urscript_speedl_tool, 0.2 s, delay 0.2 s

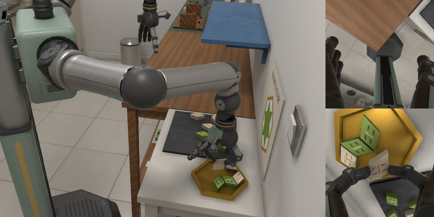R 200 676 781, 1 100 0, -91 1 41, 25, tips 0 -24 129, 23 95 136, 0 19 131, -23 90 139. L -48 468 1323, 0 100 0, 37 0 -93, 126, tips 0 76 145, 23 -74 147, 0 -74 147, -23 -74 147. Base. Camera 741, 1 52 86, 100 -2 0

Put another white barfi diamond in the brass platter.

speedl(in_tool([0.077, -0.083, 0.029, 0.01, 0.00, 0.60]), a=5) # right
rq_move(234) # right
set_thumb([0.000, 0.000, 0.000]) # right
set_index([0.000, 0.000, 0.000]) # right
set_middle([0.000, 0.000, 0.000]) # right
set_ring([0.000, 0.000, 0.000]) # right
speedl(in_tool([0.000, 0.000, 0.000, 0.00, 0.00, 0.00]), a=5) # left
rq_move(0) # left
set_thumb([0.000, 0.000, 0.000]) # left
set_index([0.000, 0.000, 0.000]) # left
set_middle([0.000, 0.000, 0.000]) # left
set_ring([0.000, 0.000, 0.000]) # left
set_base([0.000, 0.000, 0.00])
